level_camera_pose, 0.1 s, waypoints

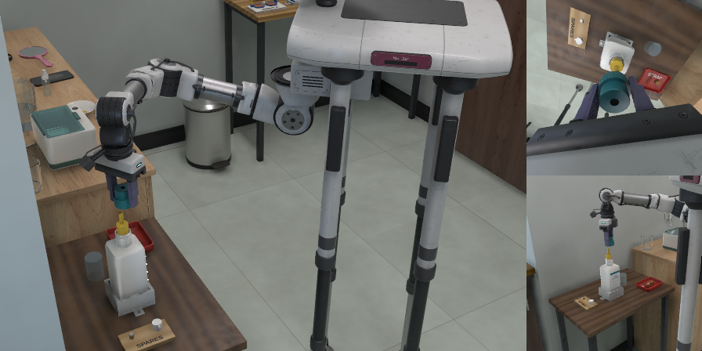R -316 899 1349, 1 100 0, -88 1 48, 46. Base. Camera 1204, 0 53 85, 100 -1 0
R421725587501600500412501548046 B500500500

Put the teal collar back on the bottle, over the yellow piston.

R418728586500600500412500548038
